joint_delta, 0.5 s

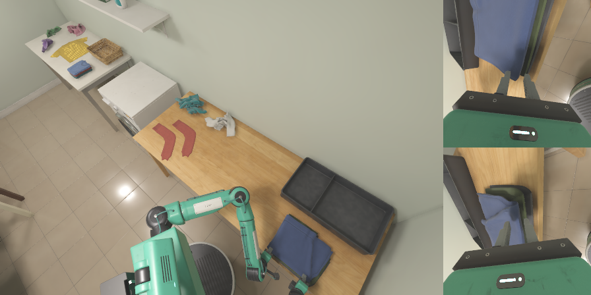R joints 71 63 -94 115 -141 41 -42, 610 -265 67, 63 27 -73, -65 -34 -68, 30. L joints 88 -5 -115 100 53 -96 48, 520 -80 69, 62 28 -73, -66 -33 -68, 30. Torso joints 634. Base. Camera 322 -135 1415, 16 51 -84, 91 -41 -8

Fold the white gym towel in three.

R554513514536649606420507 L517528566540575500482507 B500500500
